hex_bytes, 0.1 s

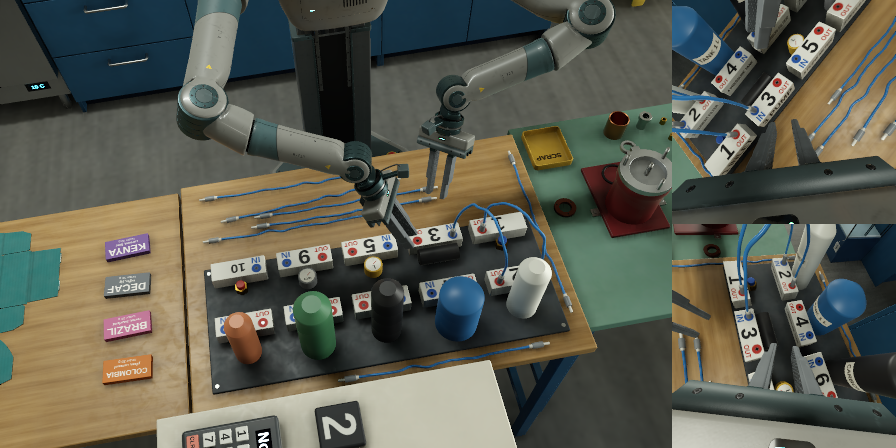R 105 1381 842, 47 85 -22, -25 -11 -96, 28. L 185 1415 998, -12 89 -43, -83 15 54, 28. Base. Camera 2326, -4 84 54, 100 5 0

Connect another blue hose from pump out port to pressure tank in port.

6E47CB7778167617A1C868008908007EA776890C73800800800
